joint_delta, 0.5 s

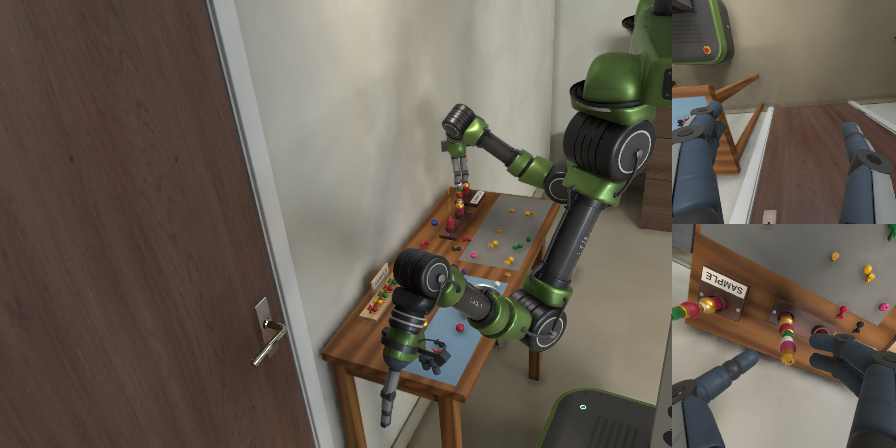R joints -2 22 101 -34 -98 -134, 603 -266 957, -1 0 -100, -54 84 0, 51, tips 0 -35 133, 12 33 135, -12 33 135. L joints 60 22 118 -14 -102 -165, 303 661 1036, 0 0 -100, 13 99 0, 126, tips 0 75 145, 12 -74 147, -12 -74 147. Torso joints 615. Base. Camera -116 1335 1880, 52 -68 -51, -83 -53 -15

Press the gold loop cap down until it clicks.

R511473431508585546509t500496504i500504503m500504503 L500500500501500500500 B500500500
